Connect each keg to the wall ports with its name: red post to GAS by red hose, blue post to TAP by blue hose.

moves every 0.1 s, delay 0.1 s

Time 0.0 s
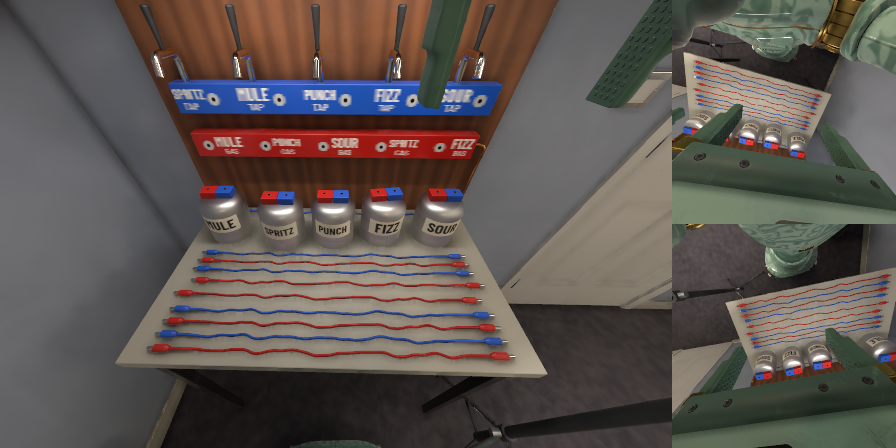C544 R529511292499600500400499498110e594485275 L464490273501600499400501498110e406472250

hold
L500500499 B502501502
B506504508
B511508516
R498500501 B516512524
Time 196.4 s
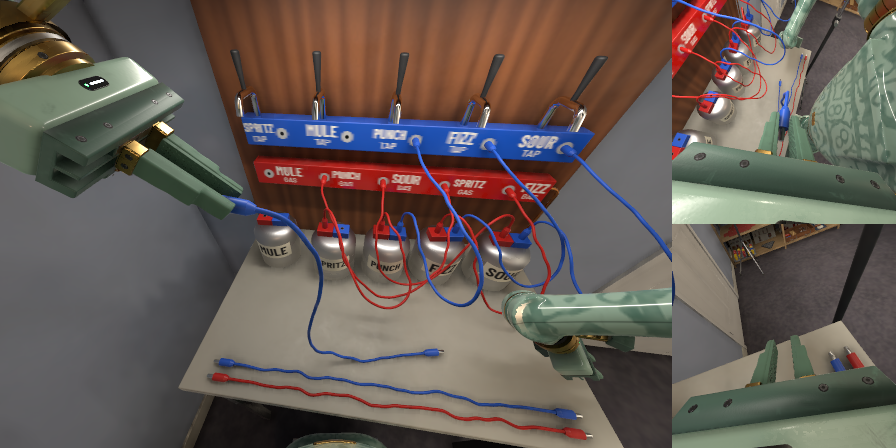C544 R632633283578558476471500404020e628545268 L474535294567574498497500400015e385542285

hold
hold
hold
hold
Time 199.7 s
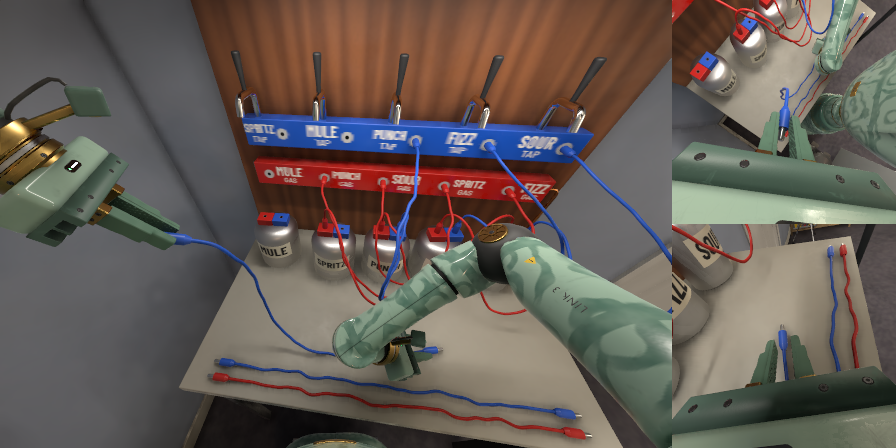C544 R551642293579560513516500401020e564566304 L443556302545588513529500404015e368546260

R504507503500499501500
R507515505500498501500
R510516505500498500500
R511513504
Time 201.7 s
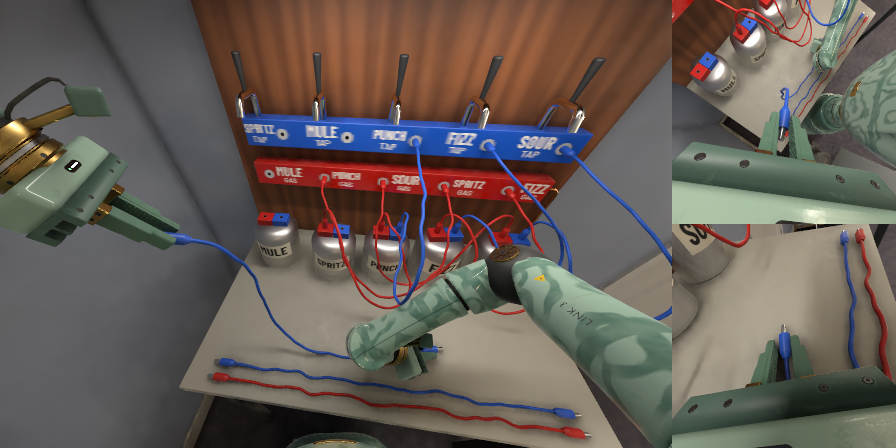C543 R557651296579560515518500402020e571574300 L443556302545588513529500404015e368546261

hold
hold
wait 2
R500500499500500500480
hold
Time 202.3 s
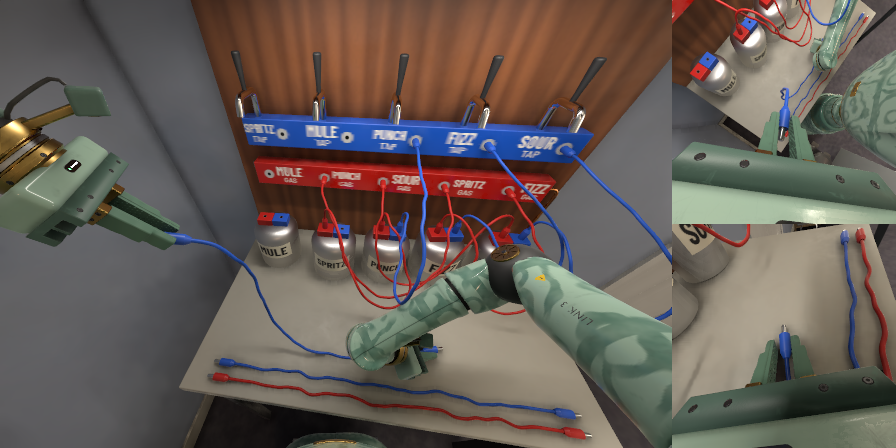C544 R557651296579560515518500402020e571574300 L443556302545588513529500404015e368546260

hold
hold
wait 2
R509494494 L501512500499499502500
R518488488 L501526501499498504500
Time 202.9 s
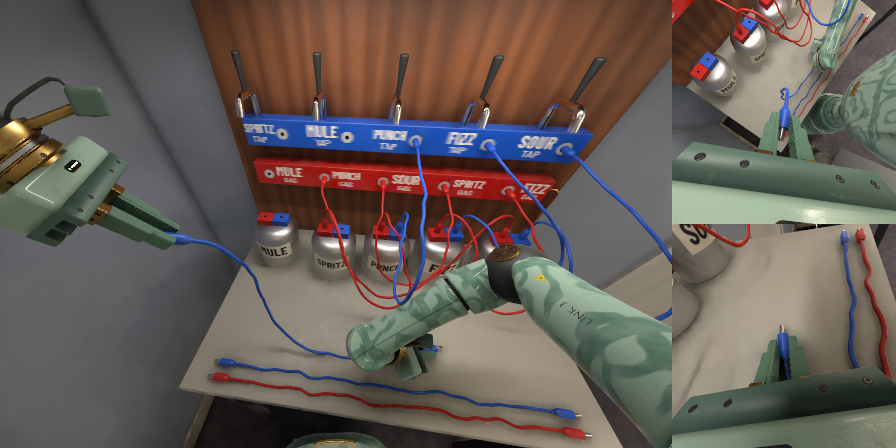C544 R557651296579560515518500402015e571574300 L443557302545588513529500404015e368546260

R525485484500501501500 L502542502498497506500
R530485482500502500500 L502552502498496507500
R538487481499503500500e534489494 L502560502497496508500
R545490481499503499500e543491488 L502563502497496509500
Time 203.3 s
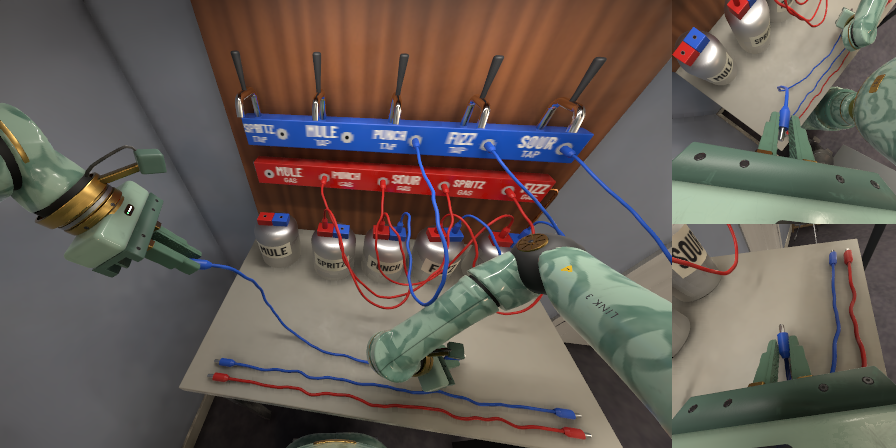C544 R569645289578561514517501402016e580568300 L444576303536592512533499406015e368551260

R553494482500504499500e551493480 L502563502497496509500
R558498484500505500500 L501564502498495508500
R560501487500508500500 L501564503499495506500
R559503492500510500500e558493453 L501563503499495505500
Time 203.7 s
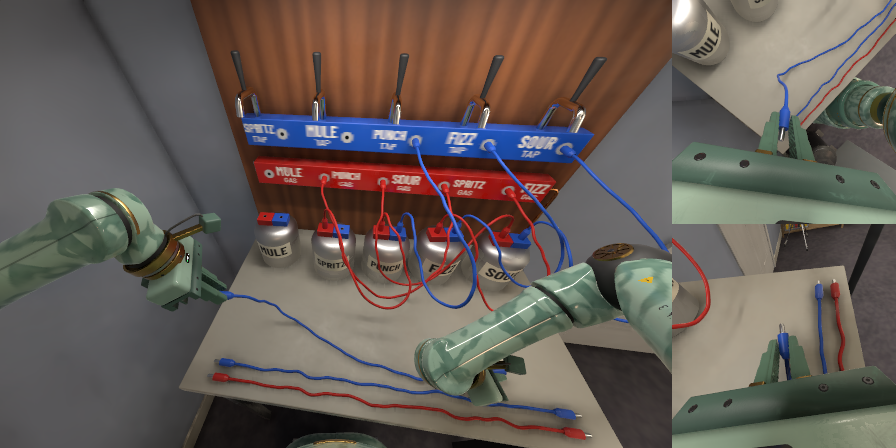C544 R591644282579561508511500401015e601565292 L444602304525596509538499408015e372563260

R558504496500511500500e552494449 L501564503499495504500
R553504499501510500500e540494454 L501561503500495502500
R542503501501508500500e526496465 L500555503500496501500
R529502501501506500500e515497477 L499546503500497501500
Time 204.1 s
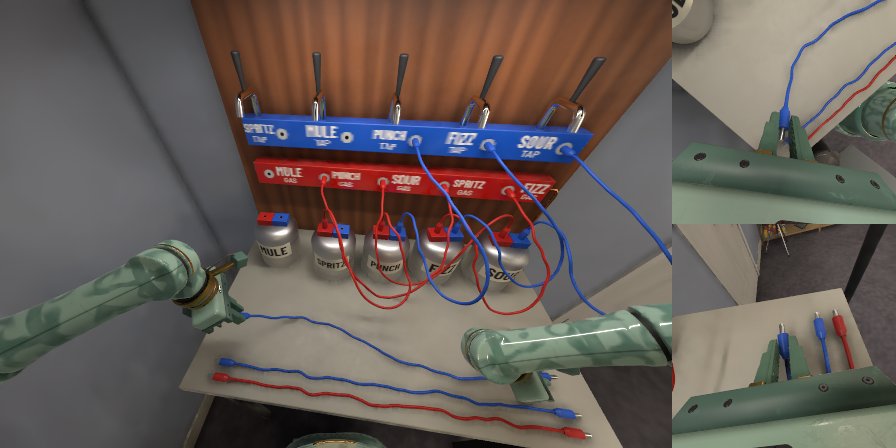C544 R615645281579561496495500400015e622562273 L445628305520598509544499410015e376576257

R514501501500503500500 L499536502
R504500500 L500529502501499501500
L500524502
L500520501500499500512
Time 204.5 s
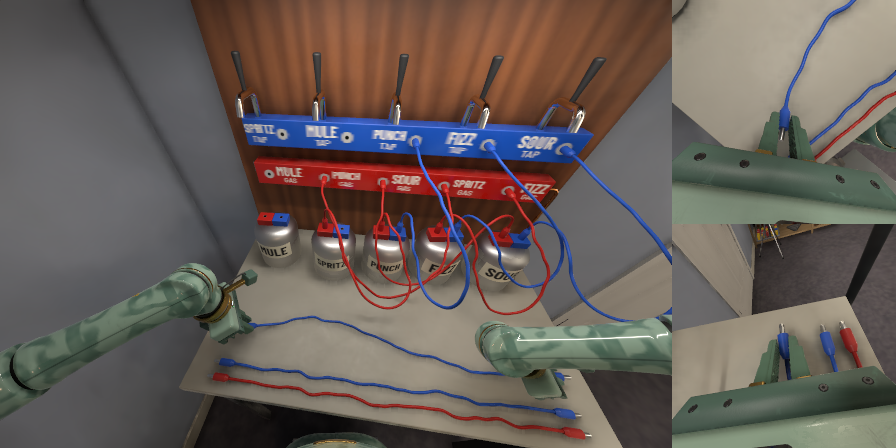C544 R620646281579561493491500400015e626561267 L445643306518598510546500411015e380584254

L500512500
hold
hold
L500498500
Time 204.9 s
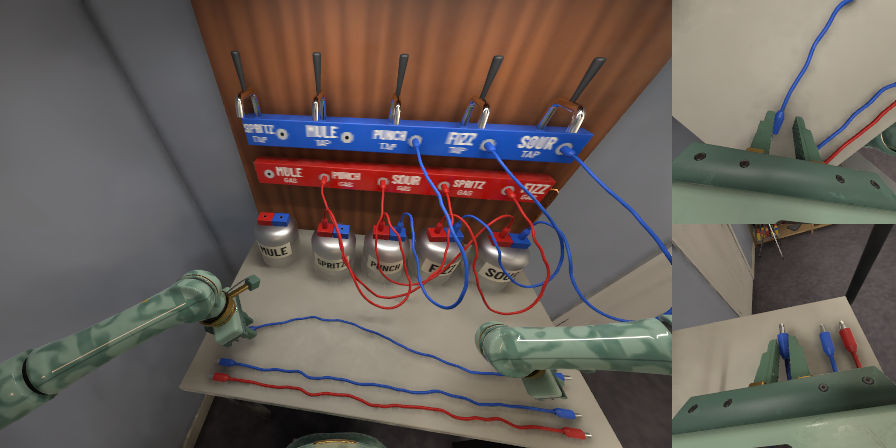C544 R620646281579561493492500400015e626561267 L445648306518598509547500412027e381586253

L501491500500499500500
L502481501500497500500
L504472503500493500500
L507468506500489499500
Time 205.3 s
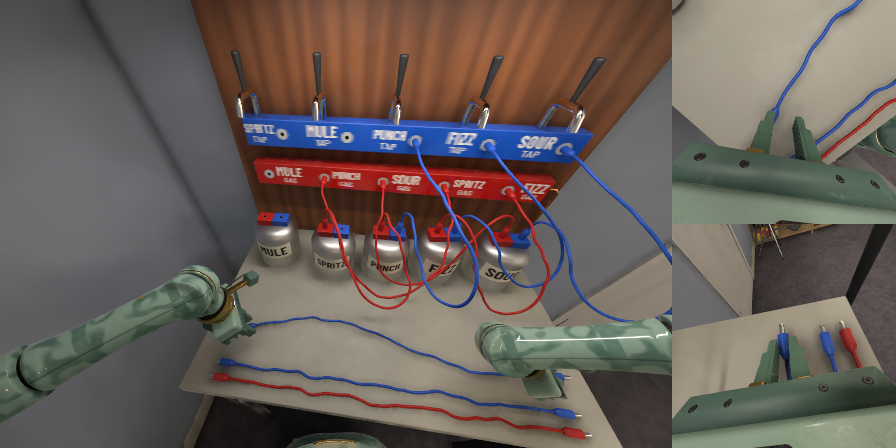C544 R620646281579561493492500400015e626561267 L445643306518598510549500413027e381585254

L509472507501486499500
L509479507501485499500
L508485505500487499500
L506490504500491500500
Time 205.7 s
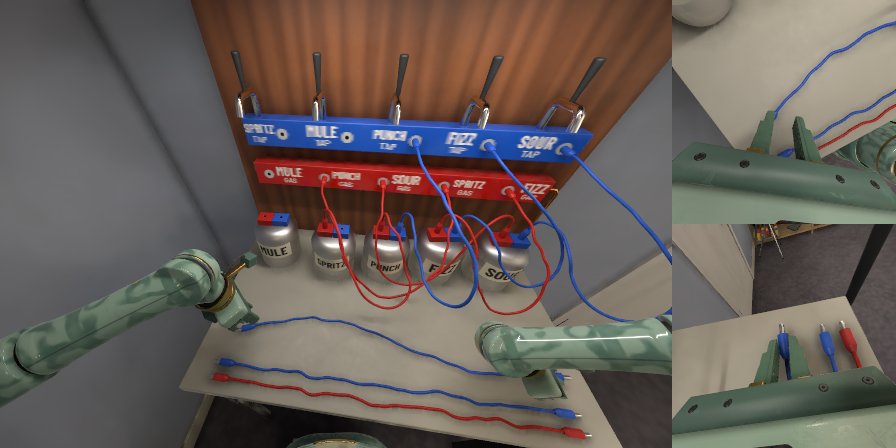C544 R620646281579561493492500400015e626561267 L449632309517597515566500425027e381583258

L503495502500495500500
hold
hold
hold
L505496500499495501494
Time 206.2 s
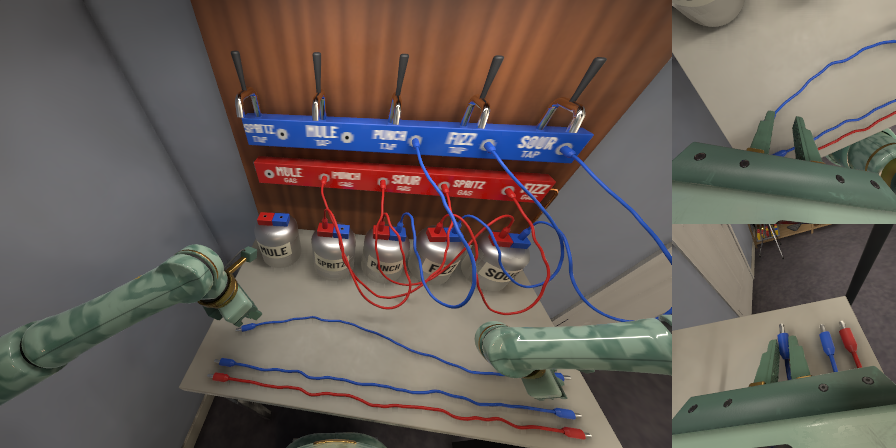C544 R620646281579561493492500400015e626561267 L450630310516597516570500429027e382583260

L511492500498489501500
L515490500498482502500
L514491500499478502500e515505516
L508493500501475501500e512505511
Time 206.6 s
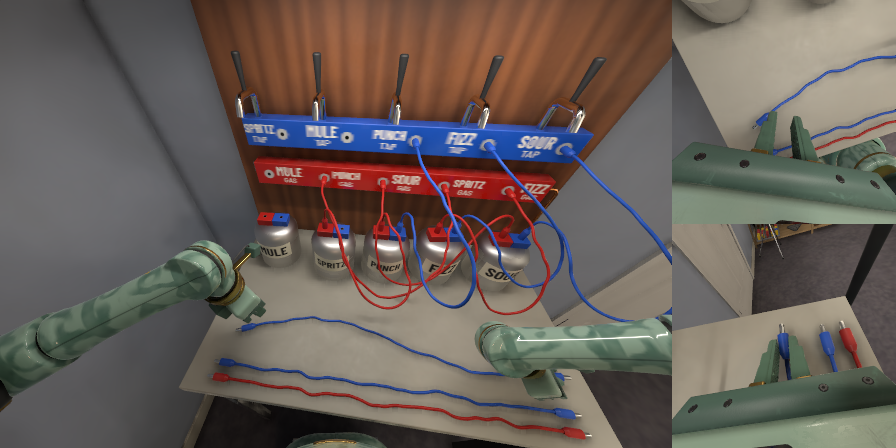C544 R620646281579561493492500400015e626561267 L453628310512598516580500440021e386583265

L503497501503473500500
L500499501503473500500
L499499501503473500500
L499500500503473500500
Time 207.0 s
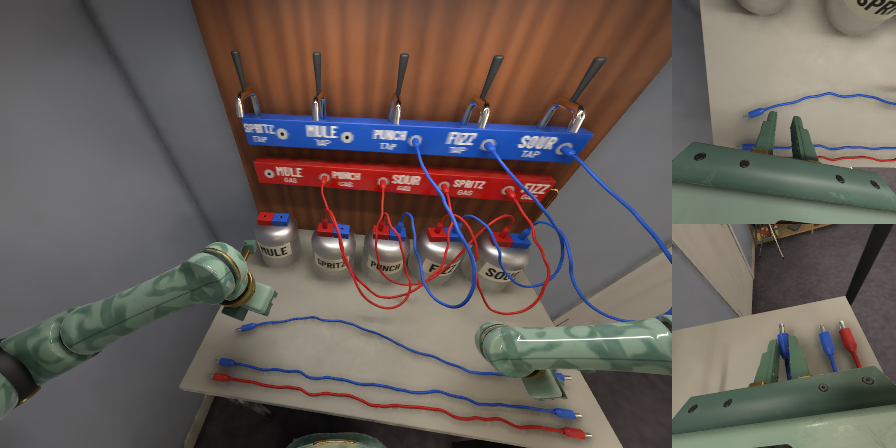C544 R620645281579561493492500400015e626561267 L456626311504597522597502474021e390585268

L499500500504473500500
L498500500504472500500
L498501501504472501500e511504507
L498503500504473502500
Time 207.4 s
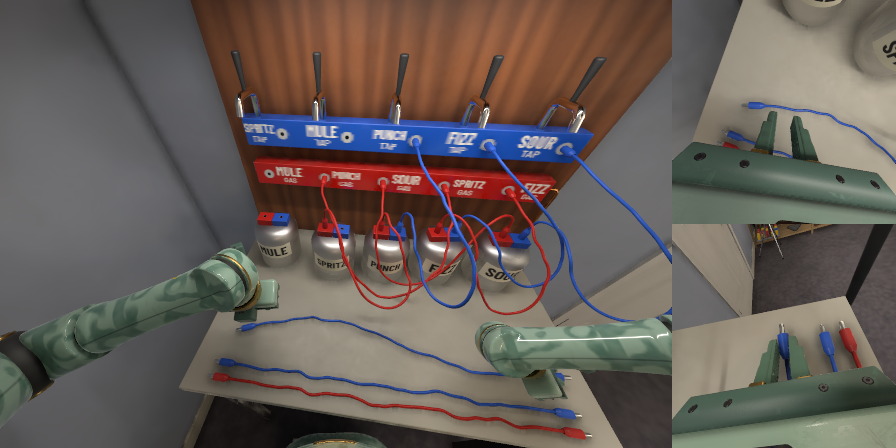C544 R620645281579561493492500400015e626561267 L455626311494596527599503513021e392585271

L498503500505474503500
L497504500506473504500
L496505500506474505500e513493518
L496507499506474506500e512483526
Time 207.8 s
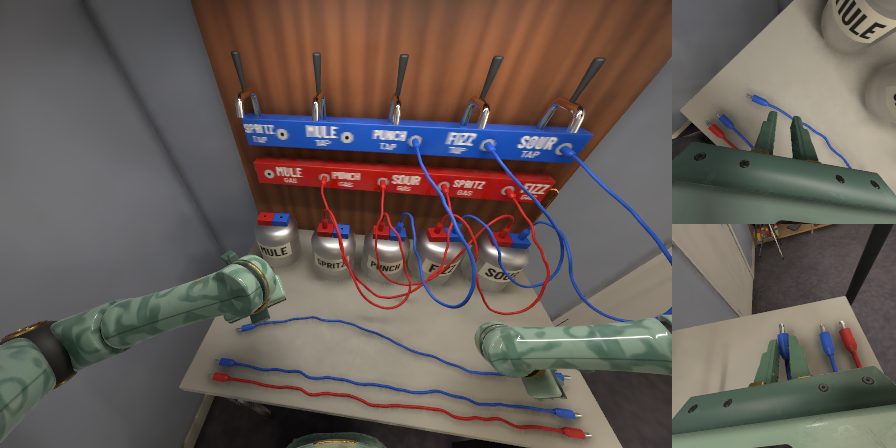C544 R620646281579561493492500400015e626561267 L454627311479593529586504550021e398586275

L495508499506474507500e515474533
L495509498506474509500e519469535
L494509498506475510500e525467534
L494510498506476511500e530468532
